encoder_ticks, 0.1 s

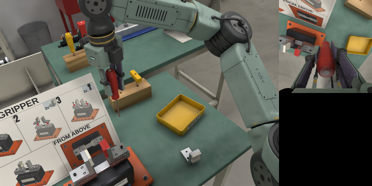R joints 35 117 -67 89 119 -111 -125, 668 134 306, 0 0 -100, 19 -98 0, 26. Torso joints 612. Base. Camera 247 363 697, 59 -45 -67, -66 -75 -8
2443,3378,1289,3062,3399,782,621,26,612,0,0,2048

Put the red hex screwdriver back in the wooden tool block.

2459,3407,1235,3010,3406,808,817,17,614,0,0,2048
